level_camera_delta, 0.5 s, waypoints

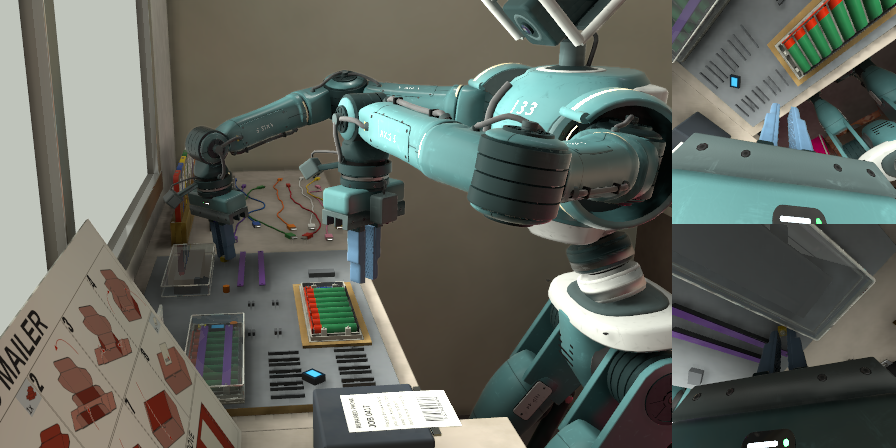R -207 453 1410, 10 99 12, -75 0 66, 10. L 37 353 1008, 0 100 0, 71 0 70, 13. Base. Camera 485, 0 27 96, 100 0 0

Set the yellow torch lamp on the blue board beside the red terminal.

R541460460498475500490 L500500500 B500500500
